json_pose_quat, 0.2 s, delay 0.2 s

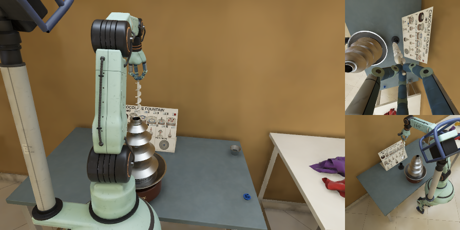R 520 45 571, 23 2 -97, 81 -56 18, 2, tips 0 -8 145, 8 4 146, -8 5 146. Base. Camera -509 -226 913, 88 7 -47, 10 -99 4
{"arm": {"position": [0.520, 0.045, 0.571], "rotation": [0.044, 0.878, 0.464, 0.106], "gripper": 0.002, "thumb": [0.000, -0.008, 0.145], "index": [0.008, 0.004, 0.146], "middle": [-0.008, 0.005, 0.146]}, "base": [0.000, 0.000, 0.000]}

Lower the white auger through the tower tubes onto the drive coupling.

{"arm": {"position": [0.478, 0.038, 0.660], "rotation": [0.037, 0.879, 0.465, 0.096], "gripper": 0.017, "thumb": [0.000, 0.011, 0.134], "index": [-0.018, -0.009, 0.126], "middle": [0.017, -0.010, 0.126]}}
